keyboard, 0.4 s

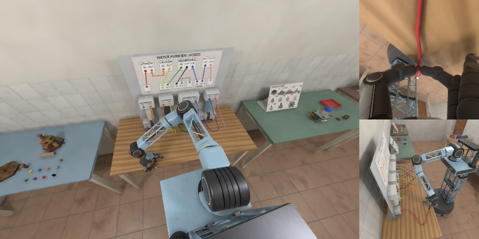R -231 1071 367, 31 94 -10, 51 -7 86, 7, tips 0 -18 158, 30 109 169, 0 13 160, -30 101 174. Base. Head -16 50. Camera 1894, 0 77 64, 100 0 0

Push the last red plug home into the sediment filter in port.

> a20 r43 w79 k1 q14 j2 x7 index 0 -1 1 ring 0 -4 1
